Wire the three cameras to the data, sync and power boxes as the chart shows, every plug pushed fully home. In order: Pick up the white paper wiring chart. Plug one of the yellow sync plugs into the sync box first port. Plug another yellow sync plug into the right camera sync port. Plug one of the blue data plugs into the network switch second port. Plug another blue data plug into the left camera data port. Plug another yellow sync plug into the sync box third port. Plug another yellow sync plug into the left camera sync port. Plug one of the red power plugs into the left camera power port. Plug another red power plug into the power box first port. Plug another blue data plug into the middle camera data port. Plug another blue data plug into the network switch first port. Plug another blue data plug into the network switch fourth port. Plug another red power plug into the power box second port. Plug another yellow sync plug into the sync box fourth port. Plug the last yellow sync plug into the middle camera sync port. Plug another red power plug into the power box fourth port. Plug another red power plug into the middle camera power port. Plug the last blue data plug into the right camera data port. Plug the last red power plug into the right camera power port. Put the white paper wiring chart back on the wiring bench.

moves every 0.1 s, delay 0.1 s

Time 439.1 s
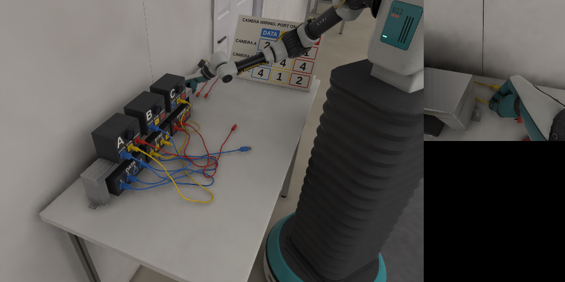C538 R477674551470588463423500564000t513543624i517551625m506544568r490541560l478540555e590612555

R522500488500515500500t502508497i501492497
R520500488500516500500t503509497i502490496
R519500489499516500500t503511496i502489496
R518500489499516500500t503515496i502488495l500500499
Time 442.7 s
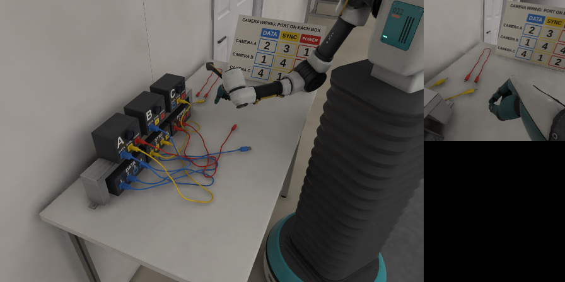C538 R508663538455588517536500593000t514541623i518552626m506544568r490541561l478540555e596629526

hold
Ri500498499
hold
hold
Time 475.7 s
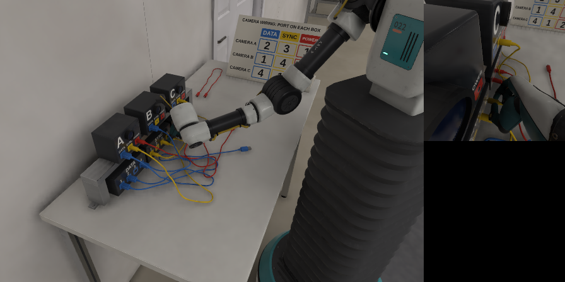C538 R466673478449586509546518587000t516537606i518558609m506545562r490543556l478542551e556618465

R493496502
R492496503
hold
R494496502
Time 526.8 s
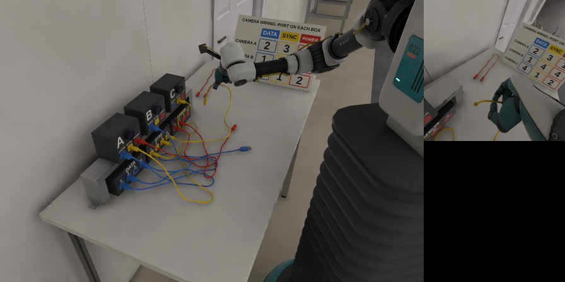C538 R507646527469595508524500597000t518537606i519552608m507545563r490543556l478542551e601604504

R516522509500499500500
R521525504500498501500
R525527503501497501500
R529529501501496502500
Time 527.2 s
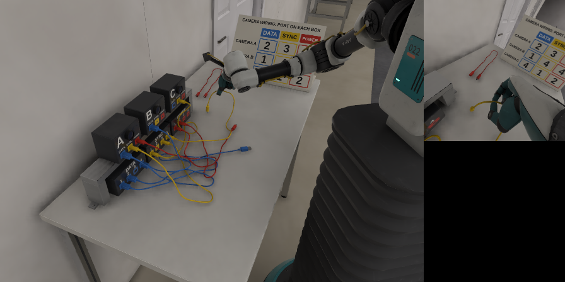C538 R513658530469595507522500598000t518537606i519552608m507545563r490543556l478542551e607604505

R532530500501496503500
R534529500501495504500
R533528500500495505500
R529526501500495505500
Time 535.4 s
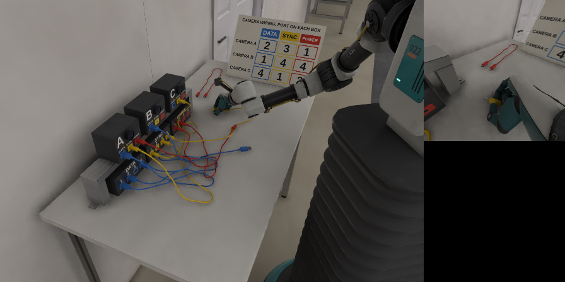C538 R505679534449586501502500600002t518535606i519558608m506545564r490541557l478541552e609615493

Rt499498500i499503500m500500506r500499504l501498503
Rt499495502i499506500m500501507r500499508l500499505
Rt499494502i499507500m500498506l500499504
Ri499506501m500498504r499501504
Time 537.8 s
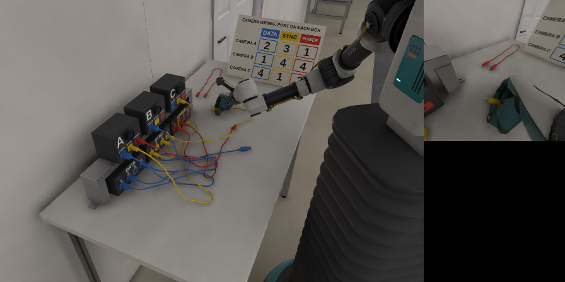C538 R507679535449586499498500600003t518534606i519560607m506543572r490540564l479540558e611614495

Rt500506498i501495498
Rt500505498m500500497l501500498
Rm500500497r500500497l501501498
Ri501496498m500500497l501501498
Rt500505498m500500497r500500497l500500498
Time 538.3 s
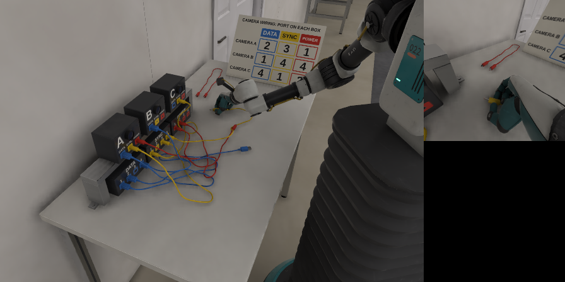C538 R507679535449586499498500600000t518536605i519559607m506543566r491540559l479540554e611614495

Ri501495498m500500497r500501497l500500498
hold
hold
R502496500t500508497i500492497m500501499r499501499l500501499
R502491500t500509496i501491496
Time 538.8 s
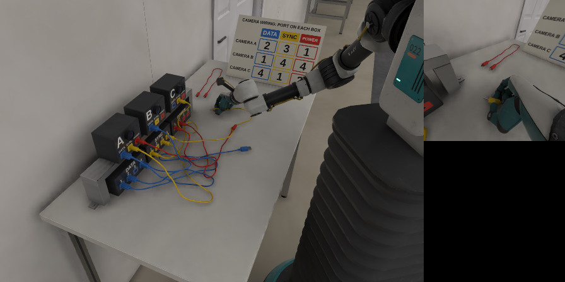C538 R507679535449586499498500600000t518536606i519559607m506544564r490541557l479541552e611614496

R502483501t500508496i501492496m500501499r499501499l500501499
R502474500t500505498i501495498m500501499r500501499l500501499
R503463494497498500500t500504498i500496498
R502454486493496499500
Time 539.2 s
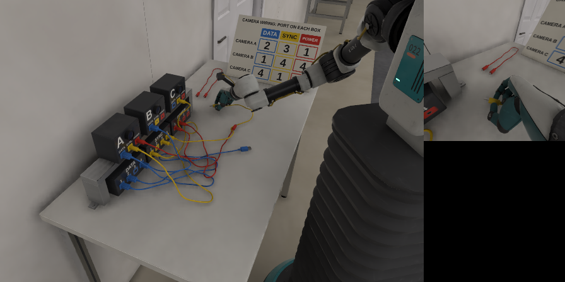C538 R506668533449586496497503600001t518536606i518558607m506545563r490543556l478542551e613607502

R500452475490495497500t501505498i501495498
R498457464490496496500t501506497i501494497
R493464455493498497500t501508496i501493497
R490471451496501499500t501509496
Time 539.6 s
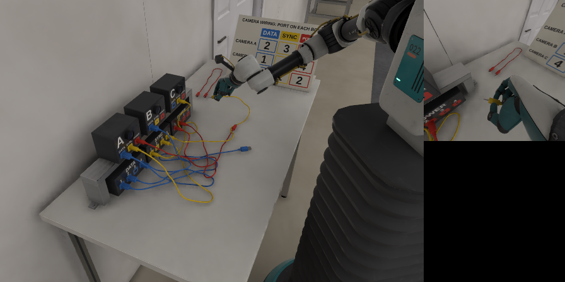C538 R503654518453587484493514599001t518536606i518558607m506545563r490543556l478542551e610588514

R485477448498505501500t501510495i502492496
R483481446499508502500t501510495i502490495
R482484444499510502500
R481486444498512501500
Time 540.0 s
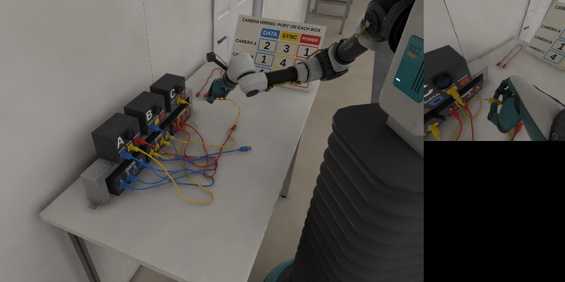C538 R496647497450586488504516599000t518536606i519558607m506545563r490543556l478542551e603616492

R481489444497515500500
R480491444495516500500
R479494444495516501500
R477496446495516501500t501509495i501492496
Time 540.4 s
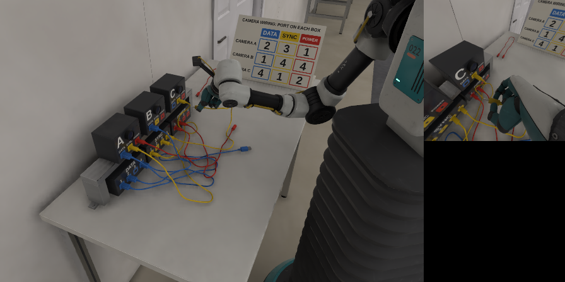C538 R488643478448585493522521595000t518536606i519558607m506545563r490543556l478542551e585629457

R473501451495515502500t501505497i501495498
R469505459496514503500t501504498i501496498
R468509475497510503500
R471511490497506503500
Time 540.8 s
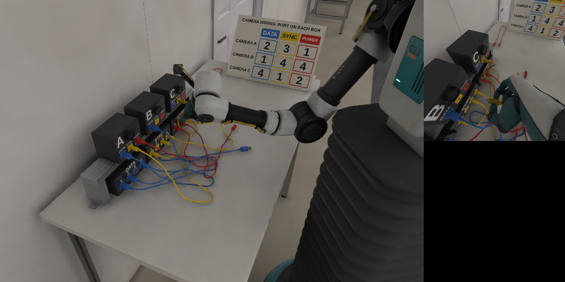C538 R474646461444583499539528588001t518535606i519558607m506545563r490543556l478542551e571625437

R476511503498502503500t500506497
R483508508i501495498
R491503506t501508496i501493497
Rt501506497i501494497
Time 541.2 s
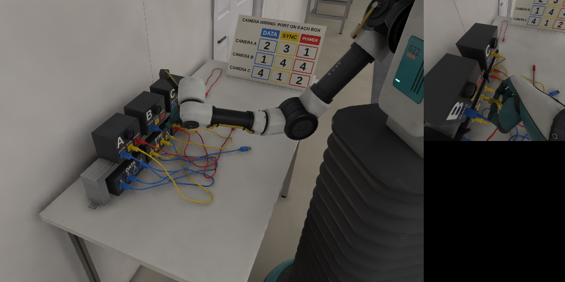C538 R467649464443582498539530587001t517536606i519558607m506545563r490543556l478542551e566621438

Rt501505498i500496498
hold
hold
R502500500
hold
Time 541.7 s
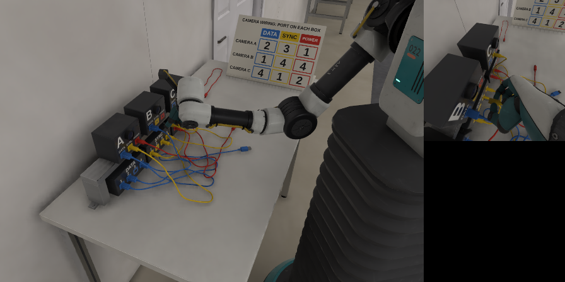C538 R467649464443582498539530587001t517536606i518558607m506545563r490543556l478542551e566621438

R500499500499503499500
R495498500496507497500
R492497501496508497500
R492498503497505498500
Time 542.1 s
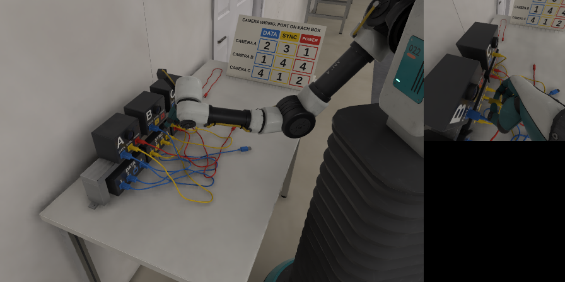C538 R465648464445583499546532583001t517536606i518558607m506545563r490543556l478542551e561618438

R495499503
R497499502
R499499501
R499498501
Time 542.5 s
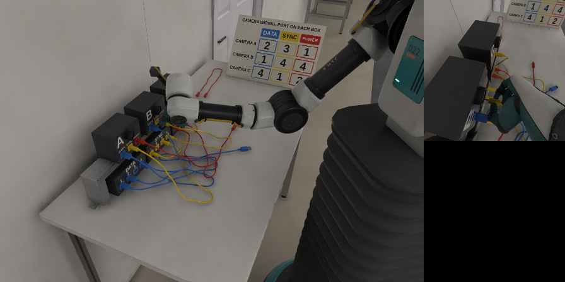C538 R462649465445584498547532582001t517536606i518558607m506545563r490543556l478542551e559616439

R499499501
R498499501
hold
hold
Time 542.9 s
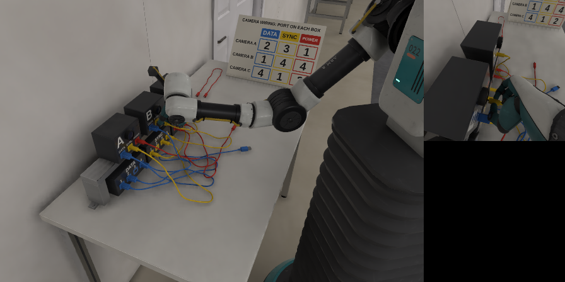C538 R461649466445584498547532582001t517536606i518558607m506545563r490543556l478542551e557615439

R502499500
hold
hold
hold
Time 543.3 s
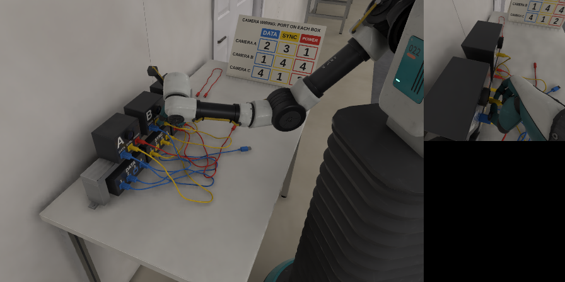C538 R461649466445584498547532582001t517536606i518558607m506545563r490543556l478542551e557615439

R501499500t501508496i501493497m500500501l500499500
R500499500t502510494i502491495
R499498500
R499498501t503513493i502489494
R498498501t503515492i503487493m500500499
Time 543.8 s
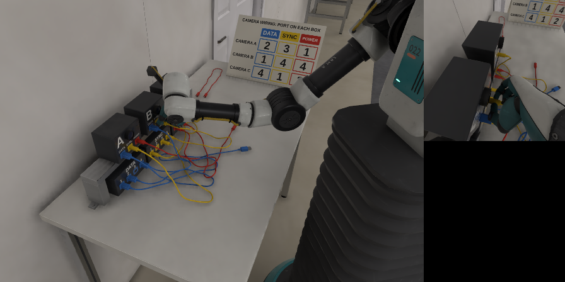C538 R461649466445584498547532582001t517536606i519558607m506545563r490543556l478541551e557614439

R498499502t503517490i503485491
R498499502t504519489i504483490
R498498502t504520487i504481488
R497498502t504521486i504481487
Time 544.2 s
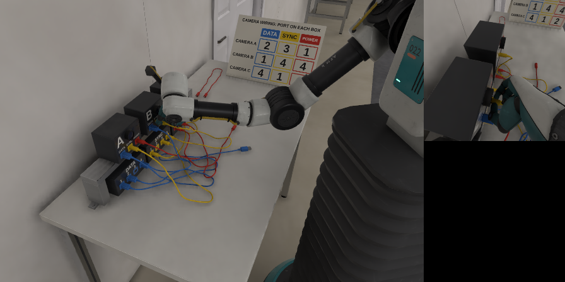C538 R460649466446584498547532582000t517536606i518558607m506545563r490543556l478541551e556613439

R497498502
R496498503
R496497503
hold
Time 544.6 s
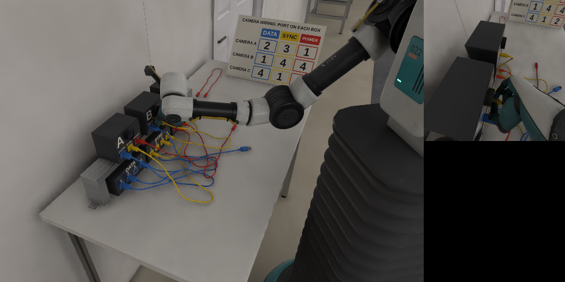C538 R458649467446584498547532582000t516537605i519558607m506545563r490543556l478541551e555612439

hold
R499498501
hold
hold
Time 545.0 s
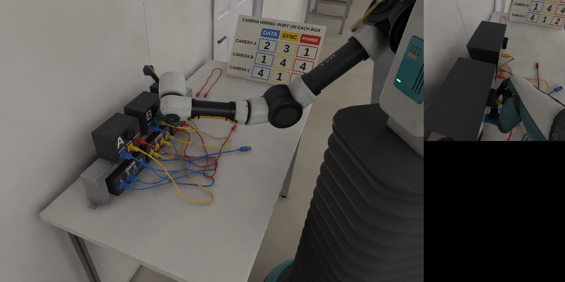C538 R458649467446584498547532582000t516537605i519559607m506545563r490543556l478541551e554612439

hold
R498497502
R497497502
hold
hold
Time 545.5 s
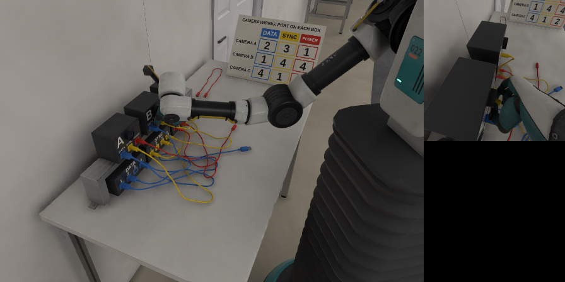C538 R458649467446584498548532582000t516537605i519559607m506545563r490543556l478541551e554612439

R499498502
R501498501t504516491i503484490
R502498501t502506497i501494497
Rt500499500i500501500
Rt500497500i500503500
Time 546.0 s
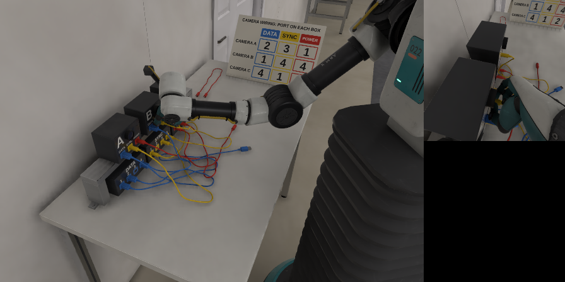C538 R458649467445584498547532582000t516536606i519559607m506545563r490543556l478541551e555612439

Rt500496501i500504500
hold
Rt500498500
Ri499501500m500499505r500498503l501498502
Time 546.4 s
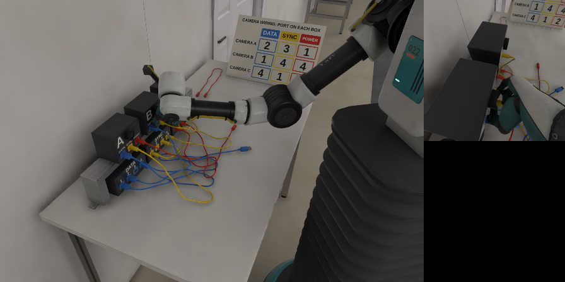C538 R458648467445584498547532582007t516533606i519563607m506545563r490543556l478541551e555612439

R504498499t501499500m500499506r500498506l501498506
R506495500t501499500m500500506r500498506l500500504
R510490499t501499500m500500506r500500503l500500503
R517484498t501499500m500500505r500500502l500500502
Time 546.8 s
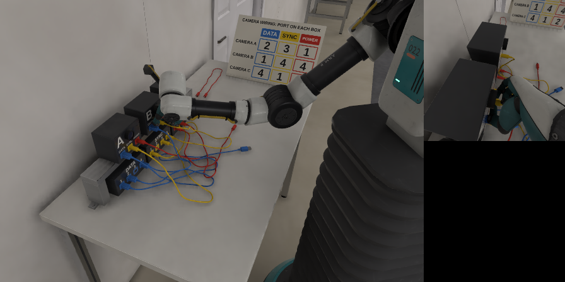C538 R459647467445584498547532582007t517532606i518563607m506544569r490540562l478540556e556613440

R523482495m500499504r500500502
R526486493m500500502r500499503l501500502
R524491492r500500502
R516496494m500500501r500500502l501500502
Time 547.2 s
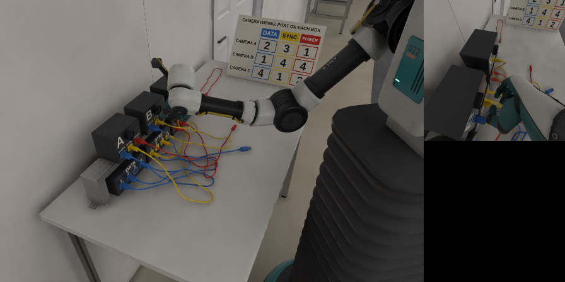C538 R468641465445584498547533582008t518531606i518563607m506544574r490540565l479540558e562618439

R508498496
hold
hold
hold
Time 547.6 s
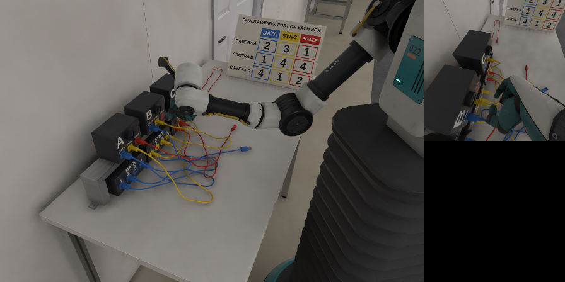C538 R469641464445584498547532582008t518531606i518563607m506543574r490540566l479539560e563619439

R505500503501496500500t500497500i500502500
R508500507501491499500
R511501511501487498500
R512501513501484497500
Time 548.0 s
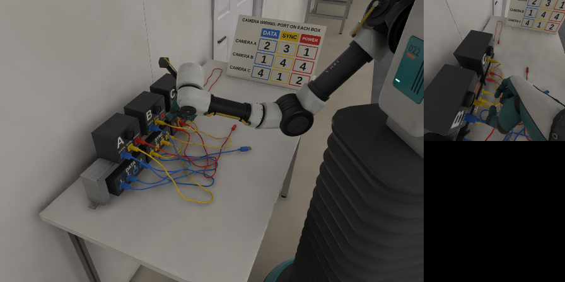C538 R471641466446584495541531586011t518528606i518565607m506543574r490540566l479539560e566621442

R513502515501482497500
R513502516501482497500
R512501516501481497500
R512501516502481498500
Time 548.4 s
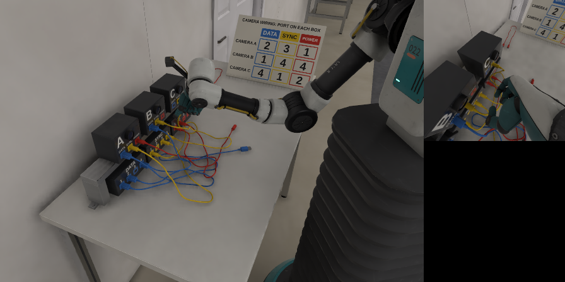C538 R476643472454587482518529594012t518528606i518565607m506543574r490540566l479539560e572624453

R512501517502481498500
R512502517502481498500
R511501517501481498500
R511501517501481498500
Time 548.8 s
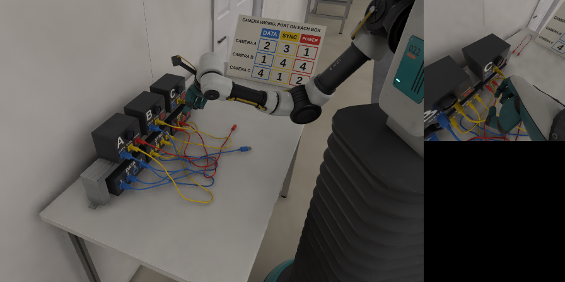C538 R480644478461589474496526596012t518528606i518565607m506543574r490540566l479539560e579624466

R511500516501483498500
R511500515501484498500
R509500514500485498500
R508500513500487498500
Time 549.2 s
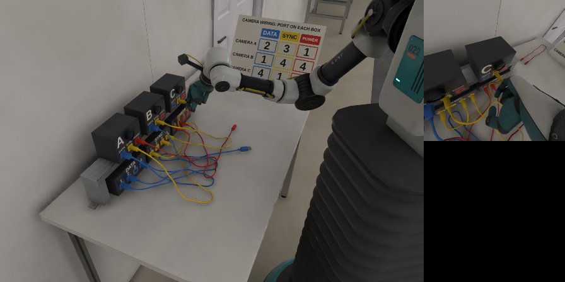C538 R483644483471590467474526593012t518528606i518565607m506543574r490540566l479539560e586620480

R506499508500492499500
R504499503
hold
hold
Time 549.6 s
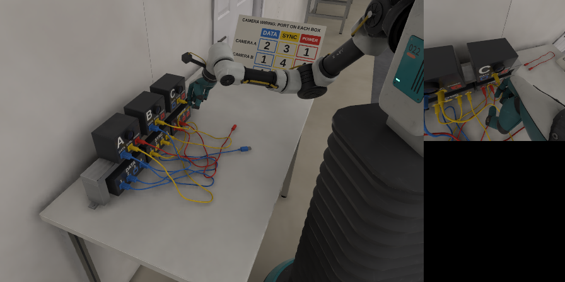C538 R485644486476590464465526590012t518528606i518565607m506543574r490540566l479539560e587617485

B500499500
B498496500
B495491500
B493486500
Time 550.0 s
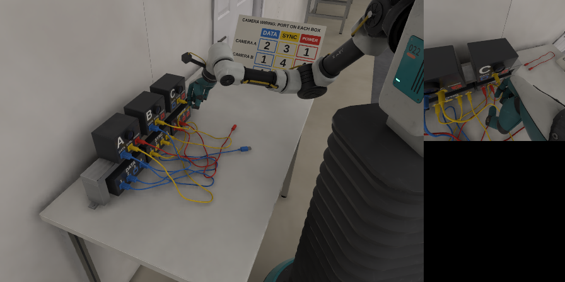C538 R485644486476590465465526590012t518528606i518565607m506543574r490540566l479539560e588617487

B491481500
B489476500
B487472500
B485469500
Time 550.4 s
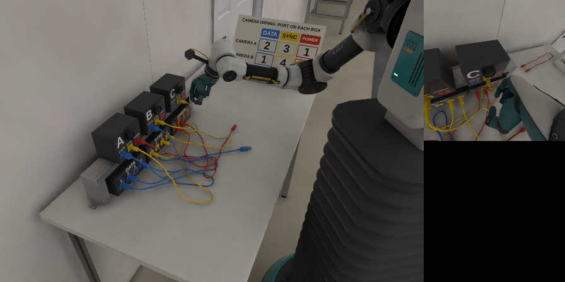C538 R488644498476590464465526590012t518528606i518565607m506543574r490540566l479539560e591617497

B483466500
B482463500
B481461500
B480459500
